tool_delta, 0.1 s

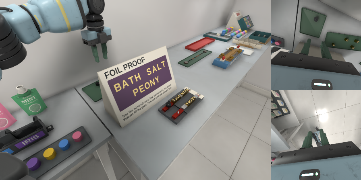R 437 257 -14, -2 100 1, 63 1 -77, 26. L -156 256 529, -1 100 -1, 67 1 75, 34. Base. Head 21 40. Camera 1242, 0 65 76, 100 0 0

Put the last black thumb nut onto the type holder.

R500500500 L533494548500501475500
